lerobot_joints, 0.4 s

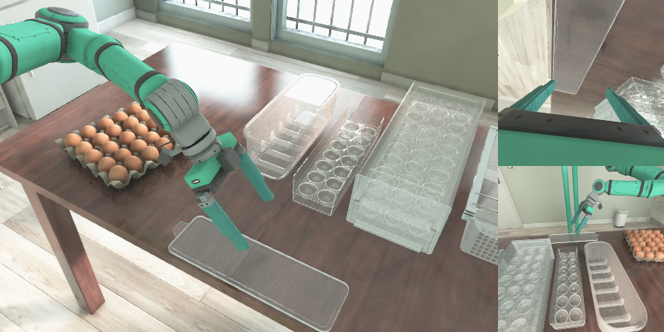R joints 8 76 106 140 -51 -60 -33, 74 -453 107, -30 -48 -82, 85 -53 0, 128. Camera -480 -336 726, 75 -14 -65, -18 -98 0
{"j1.pos": 7.8, "j2.pos": 76.5, "j3.pos": 105.9, "j4.pos": 140.4, "j5.pos": -51.4, "j6.pos": -60.5, "j7.pos": -32.8, "grip.pos": 100}

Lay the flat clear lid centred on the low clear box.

{"j1.pos": 8.3, "j2.pos": 74.4, "j3.pos": 112.1, "j4.pos": 138.4, "j5.pos": -50.0, "j6.pos": -55.2, "j7.pos": -23.8, "grip.pos": 100}
